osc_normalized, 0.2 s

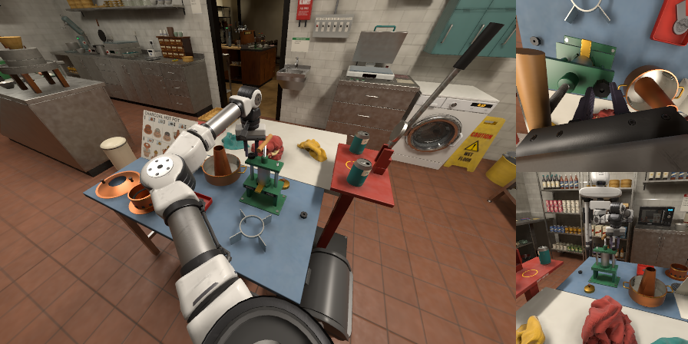R 838 109 265, 1 -1 -100, -14 99 -1, 29. Base. Head 7 41. Camera 254 10 675, 75 9 -66, 12 -99 0

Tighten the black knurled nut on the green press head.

[0.000, 0.005, 0.002, 0.003, -0.001, -0.374, 0.21, 0.000, 0.000, 0.000, 0.000, 0.000]
